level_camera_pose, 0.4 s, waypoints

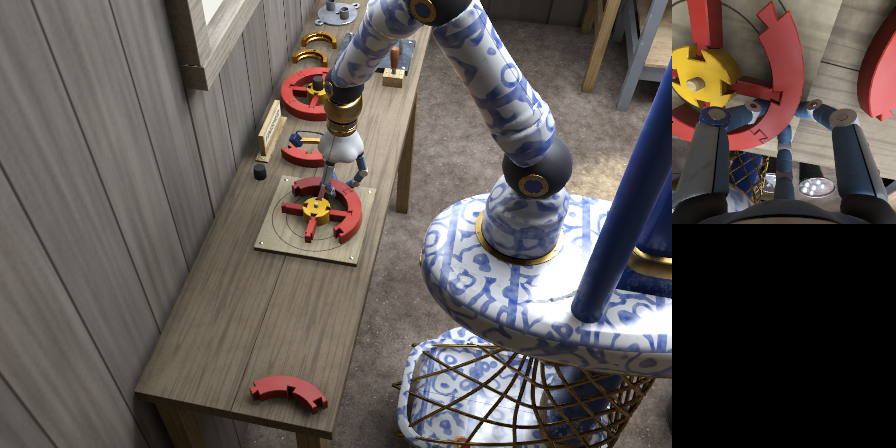R -17 1017 1025, -6 100 -5, 50 7 86, 28, tips 0 -27 147, 17 10 145, -16 10 145. Base. Camera 1047, -2 74 67, 100 2 0
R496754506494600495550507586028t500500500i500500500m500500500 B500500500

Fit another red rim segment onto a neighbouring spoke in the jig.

R496754506494600495550507586026
